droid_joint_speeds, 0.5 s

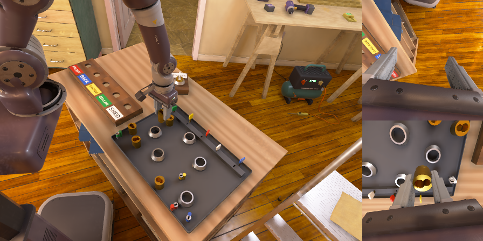R joints 67 25 48 91 -1 16 -20, 191 -503 956, 0 0 -100, 73 69 0, 34. L joints -24 13 20 118 0 29 24, 345 58 1100, 0 0 -100, 0 100 0, 94. Torso joints 852. Base. Camera -358 -466 1555, 64 -13 -76, -11 -99 7

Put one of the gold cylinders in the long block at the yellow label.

[-0.49, -0.05, 0.04, 0.08, 0.01, -0.06, 1.20, 0.77, 0.00, 0.00, 0.00, 0.00, 0.00, 0.00, 0.00, 0.00, 0.000, 0.000, 0.000, 0.000]
